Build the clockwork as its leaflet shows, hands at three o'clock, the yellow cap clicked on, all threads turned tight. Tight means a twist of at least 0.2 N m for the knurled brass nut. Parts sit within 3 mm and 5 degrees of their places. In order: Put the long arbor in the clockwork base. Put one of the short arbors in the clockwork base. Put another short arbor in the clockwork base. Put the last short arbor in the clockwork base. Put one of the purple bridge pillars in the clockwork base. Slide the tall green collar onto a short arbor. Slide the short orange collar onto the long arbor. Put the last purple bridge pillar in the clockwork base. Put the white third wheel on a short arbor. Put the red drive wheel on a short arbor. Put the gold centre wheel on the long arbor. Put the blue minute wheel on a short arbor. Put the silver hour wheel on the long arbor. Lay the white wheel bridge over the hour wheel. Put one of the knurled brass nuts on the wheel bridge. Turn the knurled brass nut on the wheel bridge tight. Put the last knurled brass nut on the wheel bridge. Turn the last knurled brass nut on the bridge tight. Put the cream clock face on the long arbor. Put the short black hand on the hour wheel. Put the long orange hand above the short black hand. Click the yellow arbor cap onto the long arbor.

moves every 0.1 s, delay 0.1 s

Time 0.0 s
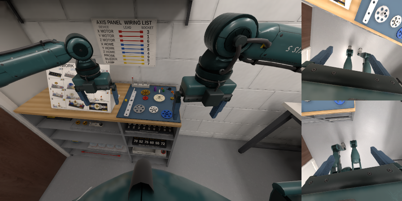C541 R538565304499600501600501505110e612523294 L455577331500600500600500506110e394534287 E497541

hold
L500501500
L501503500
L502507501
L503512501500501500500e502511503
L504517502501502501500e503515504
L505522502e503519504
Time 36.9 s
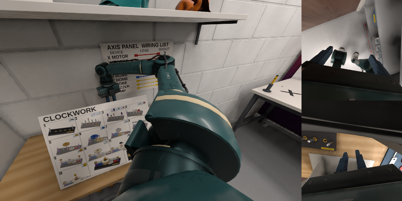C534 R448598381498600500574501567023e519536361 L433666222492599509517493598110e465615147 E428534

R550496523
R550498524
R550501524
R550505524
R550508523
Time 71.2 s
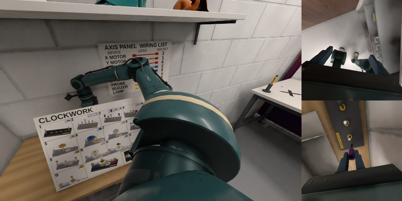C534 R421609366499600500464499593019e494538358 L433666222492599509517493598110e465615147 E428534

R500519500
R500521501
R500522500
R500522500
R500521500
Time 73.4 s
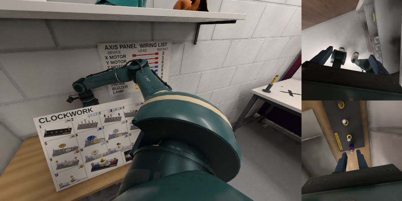C534 R421611367498600501464499593029e494539358 L433666222492599509517493598110e465615147 E428534

R538475514500505500500
R545480516499505500500
R549484518499505500500
R551487519500505499500
R551489518500505499500
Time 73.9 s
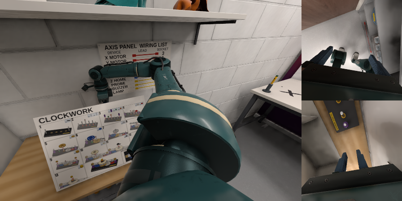C534 R443599374498600500472499596029e515538362 L433666222492599509517493598110e465615147 E428534

R551491518500505499500
R552495519500505500500
R552499519500505500500
R552502519500505499500e539519487
R552505519500505499500e535522486
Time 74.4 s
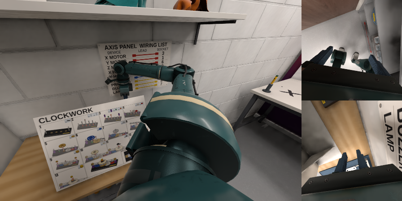C534 R470597384498600501481499598029e540545359 L433666222492599509517493598110e465615147 E428534

R551508518499505499500
R551510518500505500500
R552512519500506499500
R552512519500506499500
R551512519500505500500e522513483
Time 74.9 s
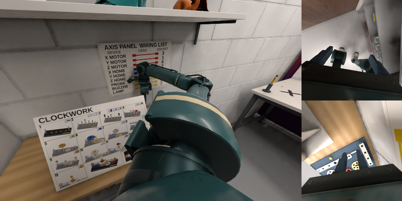C534 R497601394499600500490500600029e557555350 L433666222492599509517493598110e464615147 E428534

R551513519500505500500e520512483
R550513518500505500500e516509486
R551513518500505499500e515504487
R551512518501505499500e512504489
R550512519501505499500e509503491
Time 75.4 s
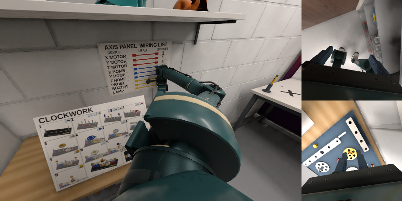C534 R524608403499600500499500600029e567560342 L433666222492599509517493598110e465615147 E428534

R550513519500506500500e506502494
R551513519500505500500e504501496
R551514518500505500500e501500499
R550515518501505499500e498500502
R544516516501505499500
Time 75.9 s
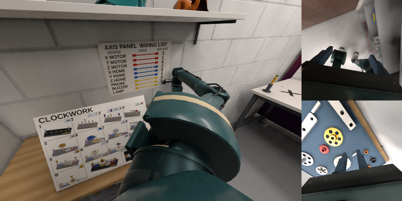C534 R550615413498600500509500600029e569561340 L433666222492599509517493598110e465615147 E428534

R536517514500504499500
R524516510500503500500
R513514506501502500500
R505508503
hold
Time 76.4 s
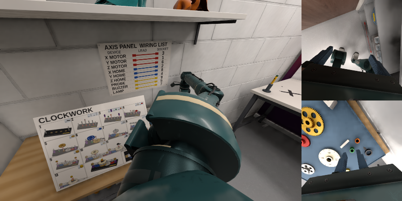C534 R564623418498600500515500599029e566561343 L433666222492599509517493598110e465615147 E428534

hold
hold
R500508500
R500515500
R500519500
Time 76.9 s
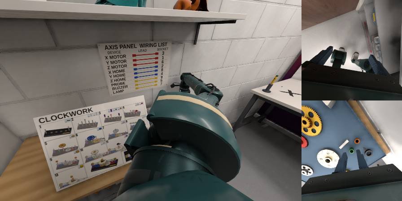C534 R564625418499600501515499599029e565562343 L433666222492599509517493598110e465615147 E428534

R500518500
R500512500
hold
hold
R500500500500500500471
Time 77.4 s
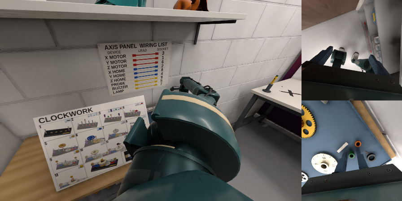C534 R564631418499600501515499599029e564564343 L433666222492599509517493598110e465615147 E428534

R500500500
hold
hold
hold
hold
R500492500
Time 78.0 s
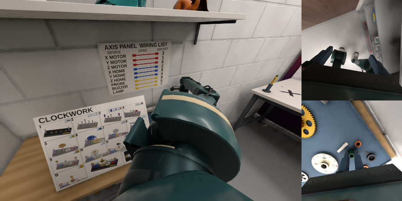C534 R564631418499600501515500599015e564564343 L433666222492599509517493598110e465615147 E428534

R499483500
R493476497500503500500
R485474494500505500500
R471477489500506500500
R458483485499507500500
